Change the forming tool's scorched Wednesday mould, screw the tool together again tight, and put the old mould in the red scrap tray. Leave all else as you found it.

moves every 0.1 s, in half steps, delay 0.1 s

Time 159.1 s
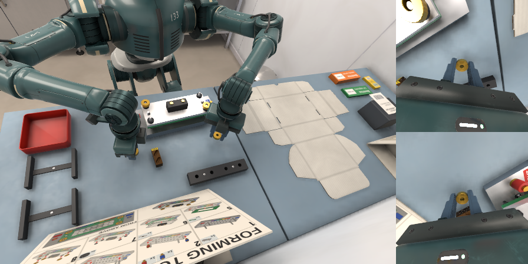C556 R468636318500600500487500599027e394583337 L534633338500600500597500477027e565575406

R500444502500412498500 L492438517500434498500
R503446508498412500500e506480503 L487448530500434498500e497454525
R506450515498410500500e508478503 L483458542500434500500
R511460525500412500500 L478472553500436500500
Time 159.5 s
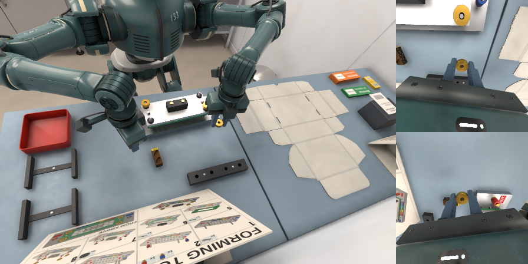C556 R468624319500600500429500571027e395580338 L532620343501600499597499525027e564566410

R516468532500412498500 L473484560500434500500
R517480542500410498500 L471494564500434500500
R520490550498412500500 L473498564500434500500
R522496554498412500500e516494498 L473500564502434502500
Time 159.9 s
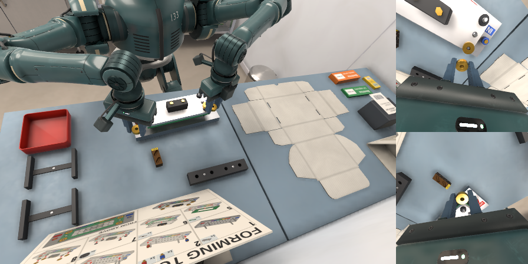C556 R471618327500600500401500512027e397578338 L526617356501600499574500568027e566558418

R522498554500412498500 L473500562500434502500
R520498550500412498500 L473498562500434500500
R519502544500410500500 L474498557500434500500e492464533
R516506532500412500500 L479504547502434500500e487466528
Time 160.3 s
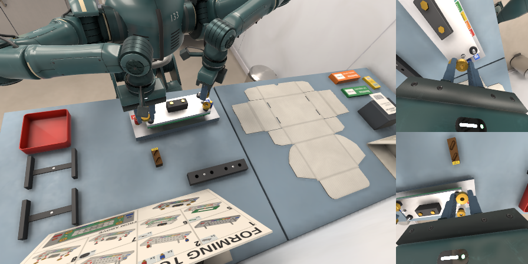C556 R476618338500600500415500448027e401578337 L520617369501600500533500594027e567552425

R511512523500414498500 L484510534502436500500
R504512514500426498500 L490512521500444500500
R501508506500444500500 L495510509500456500500
R500504502498468500500 L498506502500476500500
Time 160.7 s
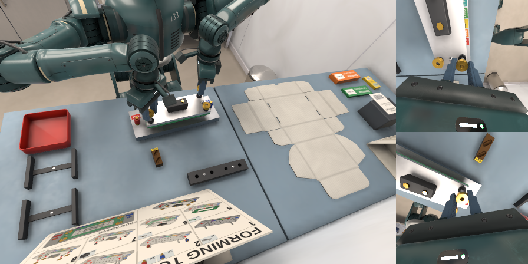C556 R477620343500600500458500409027e404581336 L517619376500600500489500599027e564546430

hold
R500500500500498500500
L500498500500500500500
hold
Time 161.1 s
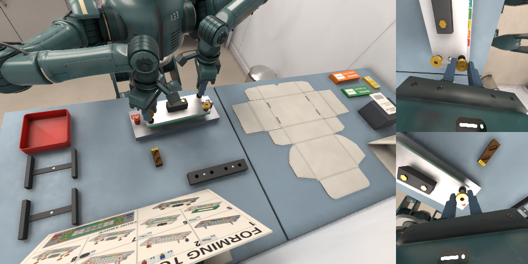C556 R478621343500600500467500406027e404582336 L517620376501600500483500599027e563545430

R500500500500500500500 L500500500500498500500
R502504498500492498500 L502504500498484500500
R504510498500482498500 L502506500498470502500
R502512500500478500500e500500500 L502508500500464502500
